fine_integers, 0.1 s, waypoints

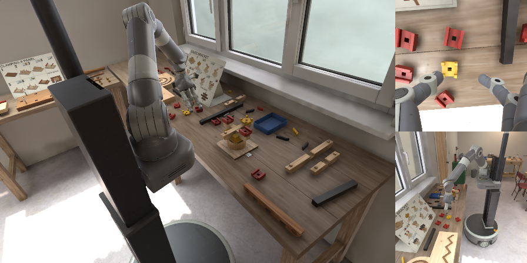R 507 428 98, 6 -4 -100, -27 -96 2, 65, tips 0 -45 176, 30 120 161, 0 43 178, -30 125 157. Base. Camera -184 -590 754, 47 66 -58, 76 -64 -11
50667,42829,9768,30786,-4192,1036,6497,0,-4525,17559,3034,11993,16118,0,4301,17793,-3034,12462,15682,0,0,0

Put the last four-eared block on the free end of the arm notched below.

50461,45352,7605,30821,-4172,1240,6704,0,-4559,17562,3034,12420,15694,0,4332,17795,-3034,12411,15734,42,1,-7
